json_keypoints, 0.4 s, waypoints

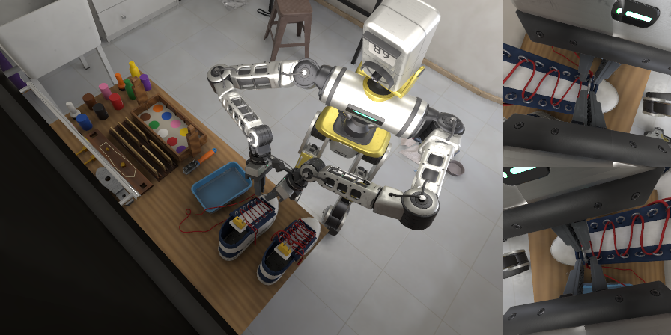R 391 -194 887, 39 27 -88, 92 -11 38, 13. L 394 -154 888, 30 -44 -85, -92 11 -38, 3. Base. Camera 824 -43 1859, -45 -20 -87, -49 87 5
{"right": {"points": [343.5, -227.1, 992.4, 375.4, -192.4, 880.8, 405.9, -195.9, 893.4]}, "left": {"points": [357.9, -101.7, 990.1, 382.9, -152.9, 883.8, 404.2, -155.4, 892.6]}, "base": [0.0, 0.0, 0.000]}

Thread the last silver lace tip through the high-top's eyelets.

{"right": {"points": [346.3, -261.6, 969.1, 376.4, -194.0, 873.2, 407.0, -198.9, 885.0]}, "left": {"points": [371.8, -83.3, 977.6, 388.9, -151.4, 879.8, 407.4, -154.5, 887.2]}}
